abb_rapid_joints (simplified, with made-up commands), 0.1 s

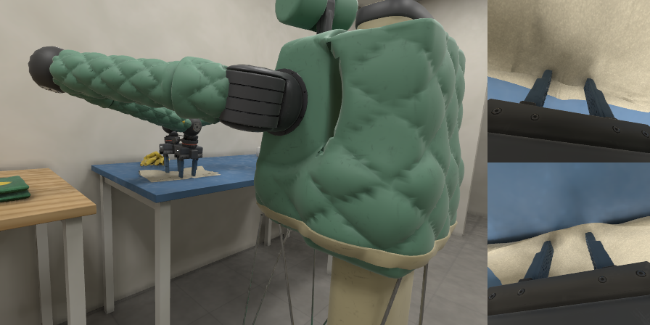R joints 98 21 -108 93 103 -77 -113, 776 32 815, -11 0 -99, 1 -100 0, 52. L joints 100 33 -109 119 -96 73 -93, 653 36 815, 11 0 -99, 0 -100 0, 52. Torso joints 544. Base. Camera -346 670 1040, 71 -69 -14, -69 -72 4
T_ROB_R: MoveAbsJ [98.3,21.5,-108.1,92.9,102.8,-76.6,-112.6], v10, fine, tool0;
T_ROB_R: g_MoveTo 51.7;
T_ROB_L: MoveAbsJ [100.1,33.3,-109.2,119.4,-96.4,73.3,-93.4], v10, fine, tool0;
T_ROB_L: g_MoveTo 51.8;
Set_torso [544.2];
Set_base [0.0,0.0,0.0];

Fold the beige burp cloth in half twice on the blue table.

T_ROB_R: MoveAbsJ [98.1,21.3,-107.9,92.2,103.7,-77.3,-113.2], v30, fine, tool0;
T_ROB_R: g_MoveTo 49.1;
T_ROB_L: MoveAbsJ [100.3,33.2,-109.4,119.7,-97.3,73.5,-92.8], v20, fine, tool0;
T_ROB_L: g_MoveTo 49.3;
